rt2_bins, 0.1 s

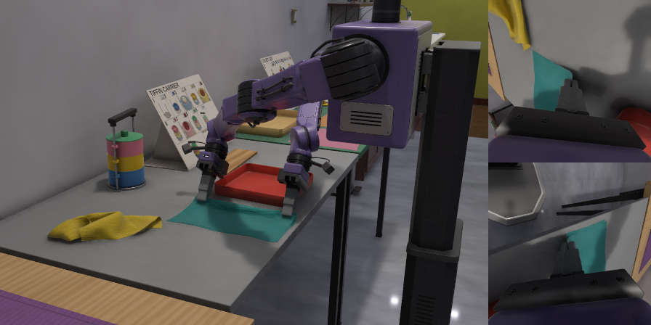R 258 7 24, 0 57 -82, 0 82 57, 2. L 511 6 24, 0 58 -82, 0 -82 -58, 2. Base. Camera -154 1262 577, 38 -88 -30, -92 -40 1

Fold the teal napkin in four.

0 128 128 128 128 128 128 253 128 128 128 128 128 128 255 128 128 128
